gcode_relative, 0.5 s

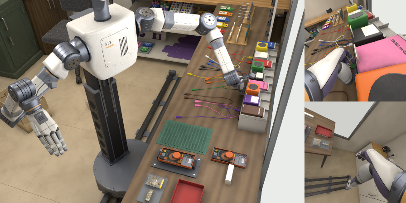R 360 -479 372, 0 0 -100, 100 0 0, 96, tips 15 -12 123, 21 106 124, 4 106 125, -13 107 122, -28 104 102. L 475 589 28, 26 23 -94, 59 -80 -3, 7, tips 15 -31 107, 18 -63 109, 6 -45 63, -10 -43 56, -22 -42 51. Base. Camera 1218 -695 1237, -58 47 -66, 67 74 -6

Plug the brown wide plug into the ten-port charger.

T2 G91 G1 X-11.4 Y-6.5 Z18.7 A0.0 B0.0 C-3.3 S12.7
T2 M100 (thumb) 2.1 1.3 -1.3
T2 M100 (index) -0.2 -2.4 -1.0
T2 M100 (middle) 0.0 1.1 10.4
T2 M100 (ring) 0.1 2.7 8.2
T2 M100 (little) 0.0 1.7 6.1
